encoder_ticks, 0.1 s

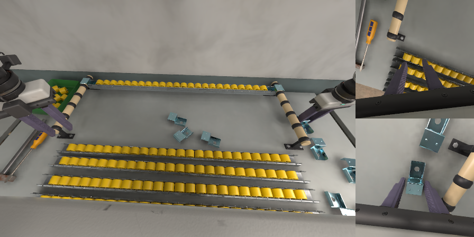R joints 65 62 -72 61 83 -77 -14, 518 -530 23, 8 1 -100, -20 98 0, 51. L joints 75 85 -73 119 89 -92 -117, 359 398 138, 1 0 -100, 49 -87 0, 40. Torso joints 387. Base. Head 3 54. Camera 143 4 525, 58 3 -81, 5 -100 0
2791,2749,1234,2744,2987,1175,1893,51,2896,3012,1221,3399,3066,1001,719,40,387,0,0,2048,2080,2666

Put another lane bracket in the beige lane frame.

2787,2749,1234,2745,2987,1179,1893,51,2896,3012,1221,3399,3066,1001,719,40,387,0,0,2048,2082,2666
